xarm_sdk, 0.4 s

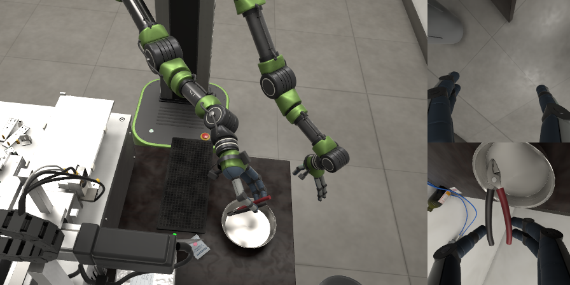R 833 306 870, 58 61 -54, -81 34 -48, 39, tips 0 -28 145, 12 28 146, -12 29 146. L 486 576 441, 8 7 -99, -75 -65 -10, 126, tips 0 75 145, 12 -74 147, -12 -74 147. Camera 1324 181 1740, -61 0 -79, -8 99 6
right.set_servo_cartesian([832.7, 306.1, 870.1, -138.3, 43.6, -81.3])
right.set_gripper_position(265)
right.move_thumb(0.0, -28.3, 144.9)
right.move_index(11.5, 27.6, 145.8)
right.move_middle(-11.5, 28.7, 146.2)
left.set_servo_cartesian([486.4, 575.9, 441.2, -174.0, -0.1, -48.8])
left.set_gripper_position(850)
left.move_thumb(0.0, 75.2, 145.4)
left.move_index(11.5, -74.1, 146.5)
left.move_middle(-11.5, -74.1, 146.5)

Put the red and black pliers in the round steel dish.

right.set_servo_cartesian([835.2, 308.5, 840.3, -137.6, 44.0, -80.8])
right.set_gripper_position(165)
right.move_thumb(0.0, -13.1, 140.8)
right.move_index(11.5, 13.0, 141.2)
right.move_middle(-11.5, 14.3, 142.6)
left.set_servo_cartesian([486.3, 575.9, 440.8, -173.9, -0.1, -48.8])
